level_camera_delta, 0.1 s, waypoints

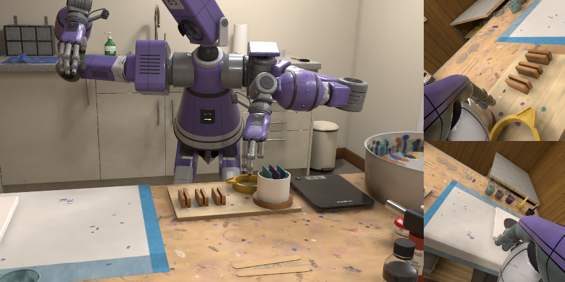R -404 185 1388, 0 100 0, -2 0 -100, 96, tips 15 -12 123, 21 106 124, 4 106 125, -13 107 122. L 114 410 1187, 0 100 0, 20 0 98, 96, tips 15 12 123, 23 -102 126, 7 -106 125, -10 -40 66. Base. Camera 1250, 1 28 96, 100 -2 0

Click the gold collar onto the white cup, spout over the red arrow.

R500500500 L501507500t500500500i500496498m500500500r500500499 B500500500
